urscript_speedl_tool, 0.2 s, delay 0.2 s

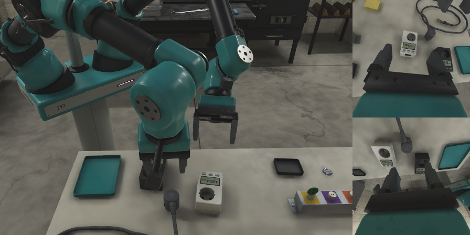R -27 424 421, -1 99 17, -100 0 -6, 58. L 90 455 548, -14 47 -87, -99 0 16, 82. Camera 1381, -1 59 81, 100 1 0

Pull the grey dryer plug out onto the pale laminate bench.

halt
